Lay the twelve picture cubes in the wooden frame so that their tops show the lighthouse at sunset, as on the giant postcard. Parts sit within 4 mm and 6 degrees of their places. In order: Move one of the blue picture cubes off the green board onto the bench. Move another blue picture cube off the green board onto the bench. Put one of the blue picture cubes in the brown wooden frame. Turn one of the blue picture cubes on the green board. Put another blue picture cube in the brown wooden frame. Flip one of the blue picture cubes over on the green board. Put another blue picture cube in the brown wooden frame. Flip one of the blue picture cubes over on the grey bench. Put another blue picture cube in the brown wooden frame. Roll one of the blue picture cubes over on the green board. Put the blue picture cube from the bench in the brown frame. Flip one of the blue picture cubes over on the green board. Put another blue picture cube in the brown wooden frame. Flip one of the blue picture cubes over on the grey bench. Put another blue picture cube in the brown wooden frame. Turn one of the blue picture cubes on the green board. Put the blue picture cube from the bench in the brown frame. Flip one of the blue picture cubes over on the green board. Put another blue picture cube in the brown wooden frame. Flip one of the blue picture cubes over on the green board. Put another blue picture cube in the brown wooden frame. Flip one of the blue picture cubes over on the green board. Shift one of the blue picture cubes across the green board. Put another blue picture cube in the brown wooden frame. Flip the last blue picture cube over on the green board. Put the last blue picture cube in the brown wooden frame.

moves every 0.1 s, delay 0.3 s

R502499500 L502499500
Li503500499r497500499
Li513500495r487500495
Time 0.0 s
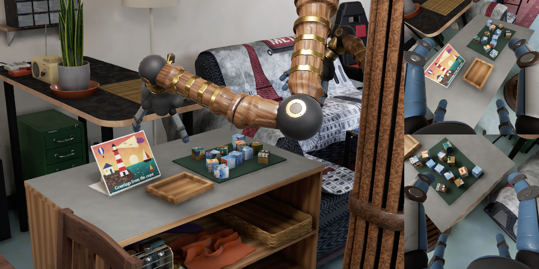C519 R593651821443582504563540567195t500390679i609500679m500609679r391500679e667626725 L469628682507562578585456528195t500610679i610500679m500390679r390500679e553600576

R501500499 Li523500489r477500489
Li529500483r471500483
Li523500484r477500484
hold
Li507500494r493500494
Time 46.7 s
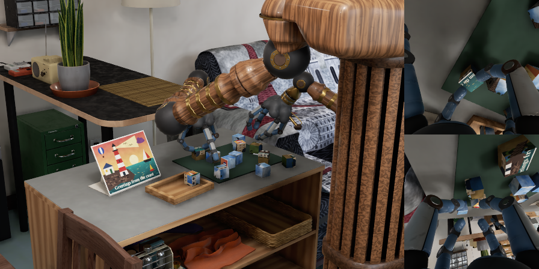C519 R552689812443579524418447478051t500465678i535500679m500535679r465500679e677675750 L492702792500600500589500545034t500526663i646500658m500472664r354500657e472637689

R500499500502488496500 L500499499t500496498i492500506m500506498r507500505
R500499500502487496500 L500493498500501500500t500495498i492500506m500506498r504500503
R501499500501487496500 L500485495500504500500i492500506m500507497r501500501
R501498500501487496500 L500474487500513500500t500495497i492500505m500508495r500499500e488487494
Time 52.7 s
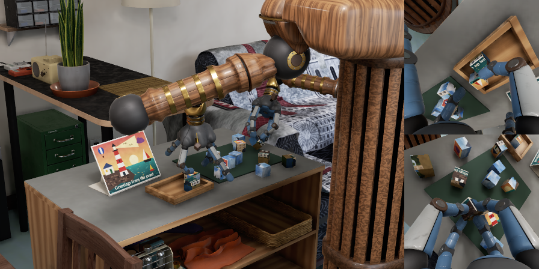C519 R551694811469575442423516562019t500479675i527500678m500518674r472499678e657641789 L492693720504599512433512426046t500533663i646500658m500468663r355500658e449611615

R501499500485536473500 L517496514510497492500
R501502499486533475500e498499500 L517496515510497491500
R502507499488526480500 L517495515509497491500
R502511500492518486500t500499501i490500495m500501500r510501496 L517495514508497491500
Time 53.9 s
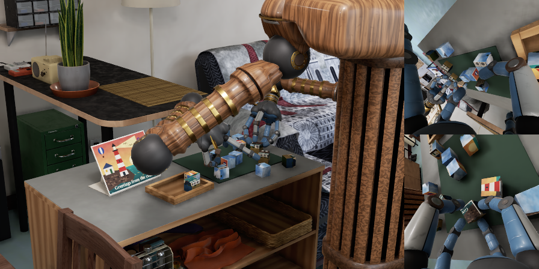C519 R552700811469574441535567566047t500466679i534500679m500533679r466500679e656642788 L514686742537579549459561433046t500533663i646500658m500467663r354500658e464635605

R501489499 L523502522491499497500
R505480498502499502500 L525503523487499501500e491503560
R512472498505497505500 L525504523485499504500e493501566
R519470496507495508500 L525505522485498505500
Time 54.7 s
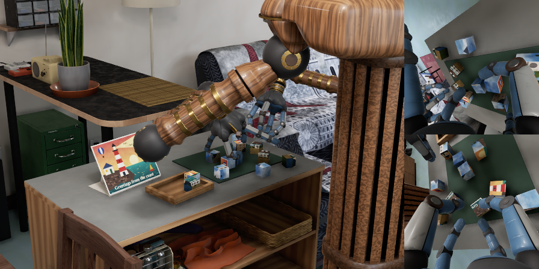C519 R557688810465577446525563574050t500465679i536500679m500535679r464500679e665642788 L533689761543585530469545416046t500533663i646500658m500467663r354500658e461641642

R541492490519487516500 L522506520490497512500e513482567
R541493489520487516500 L523506520491497512500e518481565
R540494489520487514500 L524506522492496514500
R539494490520487513500 L526507523492495515500
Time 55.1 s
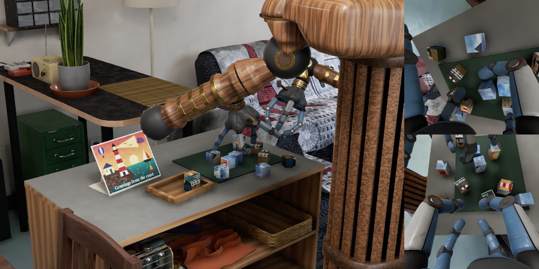C519 R573683807453579461497543590050t500465679i536500679m500535679r464500679e686652776 L543692770529595514468523408046t500533663i646500658m500467663r354500658e462635672

R533495491517489510500 L523506520494496514500
R523496493512493507500 L517504514497497511500
R512498495507495503500 L508501507500498506500
L502500501
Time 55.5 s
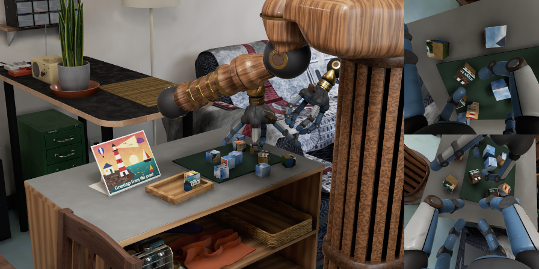C519 R590680804441577476474510596050t500465679i536500679m500535679r464500679e702662756 L553695780508600501471504404046t500533663i646500658m500467663r354500658e473627700

hold
hold
hold
R501499499
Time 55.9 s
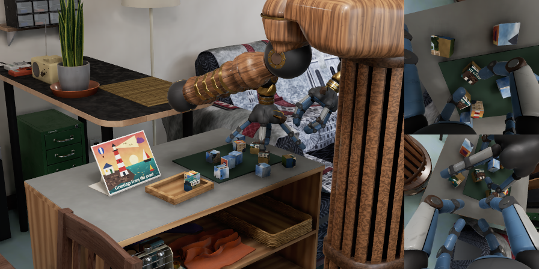C519 R595680803439577480468499595050t500465679i536500679m500535679r464500679e706666748 L556696783500600500474500404046t500533663i646500658m500467663r354500658e480625711

hold
L499500498
hold
hold
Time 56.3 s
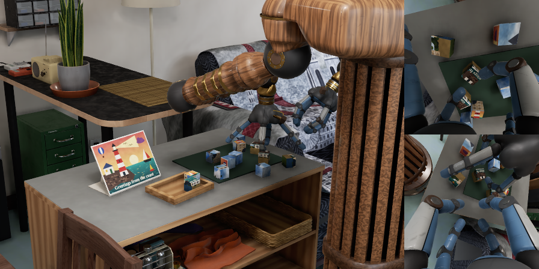C519 R595680803439577480468500595050t500465679i536500679m500535679r464500679e706665748 L556696783500600500473500404046t500533663i646500658m500467663r354500658e480625711

hold
L500499499500500501500
L499502499
R499500497 L499505499
L499509498
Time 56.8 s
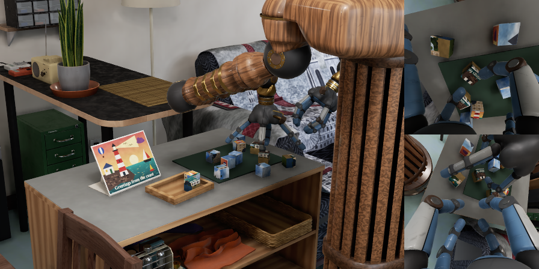C519 R595680803439577480468500595050t500465679i536500679m500535679r464500679e706665749 L556696783501600500473500404046t500533663i646500658m500467663r354500658e480625710

R499499497 L499512498t500498500m500503500
R499499497 L499510499t500493500m500506500e501501501
R499500497 L499506499t500491500e501499502
R499500497 L499502499t500494500m500506500
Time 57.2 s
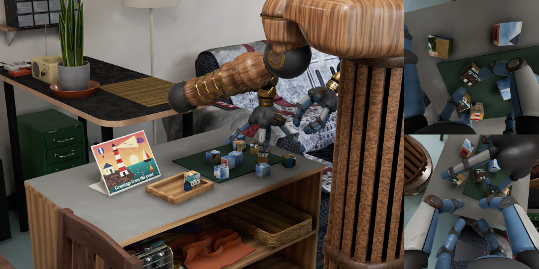C519 R595680802439577480468500595050t500465679i536500679m500535679r464500679e706666748 L556698783500600500473500404046t500533663i646500658m500467663r354500658e481626710

Lt500499499m500503498
R499499497 Lt500498497i498500502m500506496r504500503
Lt500497497i495500504r506500505
R499500498 Lt500496498i494500505r507500506
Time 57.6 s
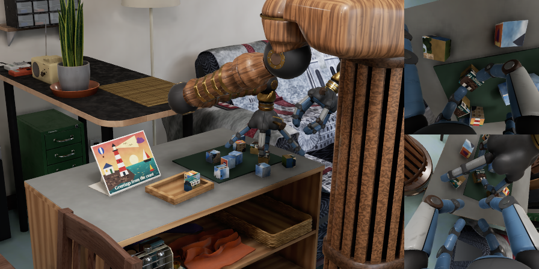C519 R595680802439577480468500595050t500465679i536500679m500535679r464500679e706666748 L555702783500600500473500404034t500526663i646500658m500472664r354500658e481627710

R499500497 Li494500505m500505498r506500505
R498500497 L500494499i493500506m500506497r507500505
R498499497 L499486498t500495498i492500506m500507497r508500506
R499499497 L497474496t500495497m500508496r508500505
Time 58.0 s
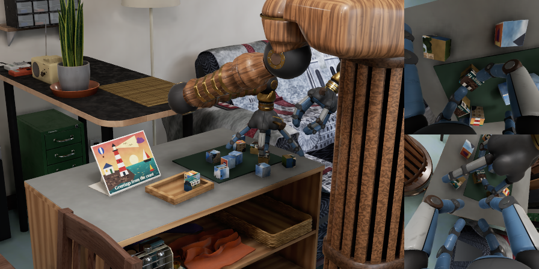C519 R594680801439577480468500595050t500465679i536500679m500535679r464500679e706666748 L555702783500600500473500404033t500526662i641500662m500473662r359500662e481627710

R499500497 L493467493500498500500i496500503m500509495r508500505
R499500497 L486470485500494500500t500494496i494500504r508500505
R499499497 L476479476500490500500r508500505e479494480
R499499496 L465489466499487500500i497500502r509500505e472500466
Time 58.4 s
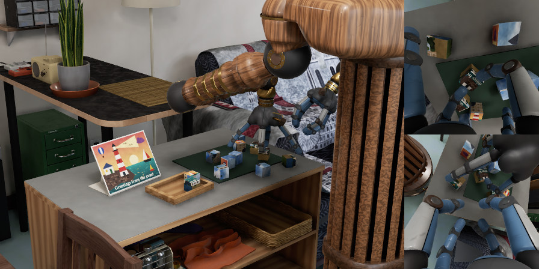C519 R594680801439577480468500595050t500465679i536500679m500535679r464500679e705667747 L555698783500600500474500404033t500526663i634500667m500473663r367500667e480625710

R498500496 L457497459499484500500i497500501r508500504e470507453
R497501494 L454500455499482500500e471510445
R496501491500501500500 L453500453499482500500i497500502r504500502e473508441
R495502490 L453500453499482500500i494500503e476507438
